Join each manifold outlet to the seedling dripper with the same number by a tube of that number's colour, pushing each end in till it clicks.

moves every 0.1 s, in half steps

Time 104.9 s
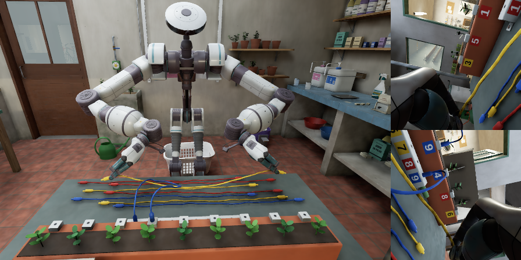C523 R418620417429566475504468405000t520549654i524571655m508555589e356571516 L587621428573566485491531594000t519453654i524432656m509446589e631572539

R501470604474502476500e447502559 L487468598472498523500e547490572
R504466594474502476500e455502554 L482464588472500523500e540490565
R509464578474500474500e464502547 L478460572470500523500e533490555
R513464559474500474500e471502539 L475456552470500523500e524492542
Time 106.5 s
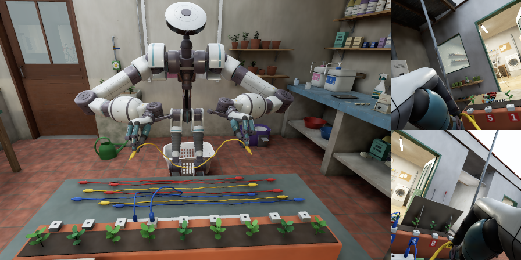C523 R441596431496573432458437435000t520549654i524571655m509555588e347576529 L553592432508574433449560561000t519453654i524432656m509446588e633578546

R551486439498496474500e537516467 L436484417494504527500e442530441
R549488437502498474500e539514464 L438488415498504524500e440526437
R546490436506498475500e541512462 L440490413502502526500e438520437
R544488432512498475500e544506458 L444488409508502527500e436510433
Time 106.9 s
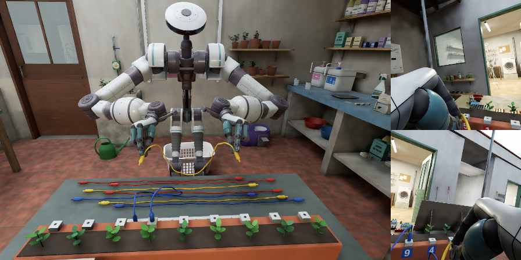C523 R452593418510574433448447433000t520550654i524571655m509555588e356579522 L539589415493573432440551561000t519453654i524432656m509446588e620583533

R542488428518500474500m500500501e546502456 L447490404514502527500m500500501e436502432
R537490424522500472500e548498454 L455492402519500528500e433498430
R535494421524502474500e550496453 L459494399521500528500e430494432
R531496417524504474500e554494451 L465496397521498528500e428488432
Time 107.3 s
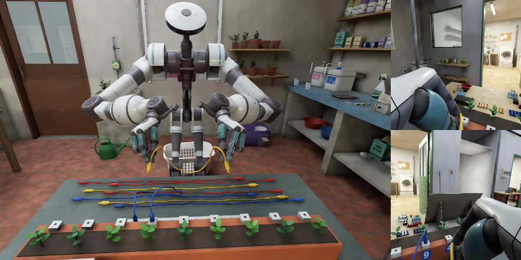C523 R461592402525579444439468427000t520550654i524571655m508555589e366579512 L528587395477578442431530567000t519453654i524432656m509446589e606583519

R529500417526504476500e558492451 L468498394523496528500e426480432
R525514415528504479500e562492450 L472508394526496524500e419476431
R523530416531504483500e568492452 L475516396528496520500e415468431
R519558426531504491500e568494456 L478534410529496511500e416466437
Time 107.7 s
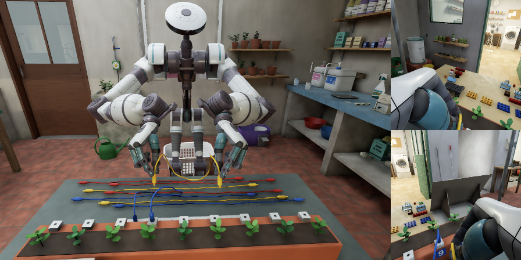C523 R467593388535583457434489425000t520550654i524571655m508555589e379577502 L522588377465582454427508568000t519453654i524432656m509446589e589578504

R517580440528502497500e565500464 L483546425528498503500e423466447
R513598461518500500500e551514483 L488554451518500500500e443482467
R506600477508500501500e534526499 L493556470508500499500
R501588492e519528508 L499550488
